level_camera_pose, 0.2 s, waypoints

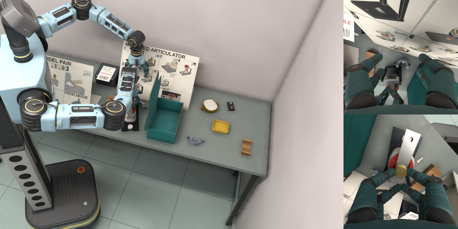R -118 1255 1098, -3 100 8, -92 0 -39, 19, tips 18 -17 130, 19 18 130, -19 7 127, -19 -5 126. L -89 1202 1269, 1 100 -1, 100 -1 8, 72, tips 19 44 131, 19 -45 131, -19 -45 131, -19 44 131. Base. Camera 2193, 6 77 64, 100 -8 0
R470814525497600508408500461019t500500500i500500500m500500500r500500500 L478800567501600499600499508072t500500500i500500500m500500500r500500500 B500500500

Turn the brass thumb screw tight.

R473814525501600509402500519004t500512496i500481492m500492496r500507496 L478800567501600500600499508072
